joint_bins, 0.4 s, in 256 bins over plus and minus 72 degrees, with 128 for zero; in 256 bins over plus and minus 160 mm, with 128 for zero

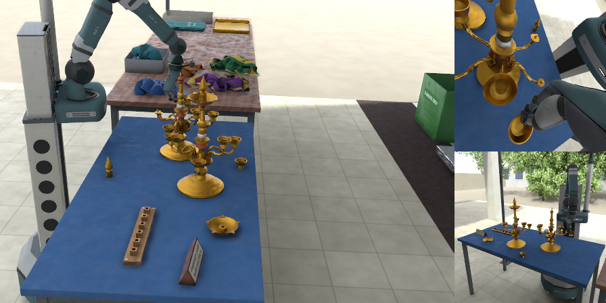R joints -10 18 119 50 170, 475 68 186, 47 19 -86, -81 -29 -51, 0, tips 15 39 125, 22 49 125, 4 52 125. Torso joints 582. Base. Camera 176 -2044 931, 22 88 -42, 97 -22 4

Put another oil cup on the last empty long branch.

130 99 157 129 126 0 129 128 128 128 128 128 128 128 128 128 128 128 128
